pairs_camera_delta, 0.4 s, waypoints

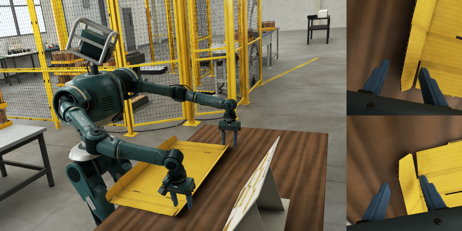R 37 337 1211, 17 87 46, -90 -6 44, 49. L 303 150 1722, 0 99 12, -90 -5 43, 51. Base. Camera 730, -9 -95 -30

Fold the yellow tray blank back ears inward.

R: position x=-7 y=+5 z=+6 rotation rx=-0.2 ry=-0.1 rz=-0.1 grip=-49 | L: position x=-7 y=+6 z=+5 rotation rx=+0.1 ry=+0.2 rz=-0.4 grip=-50 | base forward=+0 left=+0 turn_left=+0.0
